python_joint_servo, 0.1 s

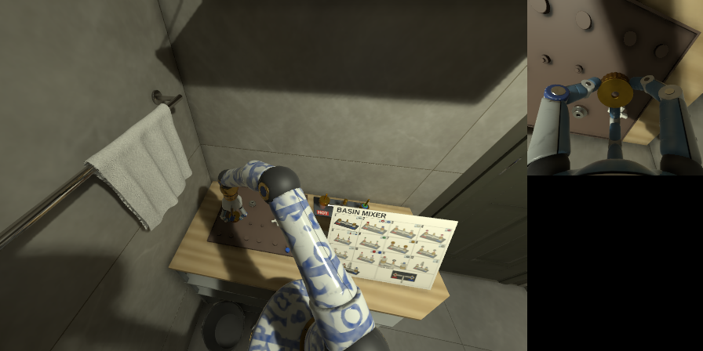R joints -34 59 15 75 -16 49 -26, 475 389 75, 0 1 -100, 20 98 1, 46, tips 0 -31 146, 28 16 146, -26 15 146. Torso joints 526. Base. Camera 20 166 833, 70 13 -71, 18 -98 0
arm.servo_j([-0.599, 1.021, 0.254, 1.300, -0.280, 0.851, -0.450])
arm.gripper.move(0.046)
arm.move_thumb(0.000, -0.031, 0.146)
arm.move_index(0.028, 0.016, 0.146)
arm.move_middle(-0.026, 0.015, 0.146)
torso.move(0.526)
base.move(0.000, 0.000, 0.000)

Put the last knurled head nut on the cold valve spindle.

arm.servo_j([-0.469, 0.934, 0.285, 1.437, -0.306, 0.813, -0.619])
arm.gripper.move(0.032)
arm.move_thumb(0.000, -0.014, 0.140)
arm.move_index(0.007, 0.004, 0.137)
arm.move_middle(-0.007, 0.004, 0.137)
